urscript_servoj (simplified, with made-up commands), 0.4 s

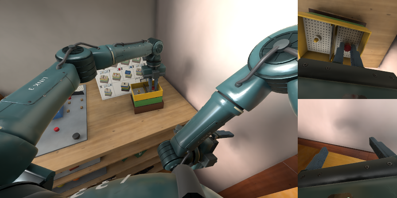R joints 108 -13 -139 118 -92 106 -101, 352 -170 93, 48 -82 -33, 38 -15 91, 110. L joints 93 16 -97 52 97 -87 67, 605 133 120, -1 0 -100, 51 -86 0, 17. Torso joints 353. Base. Camera 110 22 488, 72 19 -67, 26 -97 0
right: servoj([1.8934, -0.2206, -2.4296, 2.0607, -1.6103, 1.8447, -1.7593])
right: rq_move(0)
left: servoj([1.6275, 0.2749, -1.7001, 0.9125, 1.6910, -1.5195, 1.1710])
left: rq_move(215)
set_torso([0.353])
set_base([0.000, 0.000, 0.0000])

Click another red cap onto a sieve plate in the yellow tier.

right: servoj([1.8926, -0.2211, -2.4302, 2.0600, -1.6106, 1.8445, -1.7594])
left: servoj([1.6202, 0.2709, -1.7008, 0.9050, 1.6873, -1.5149, 1.1665])
left: rq_move(190)
set_base([0.000, 0.000, 0.0001])
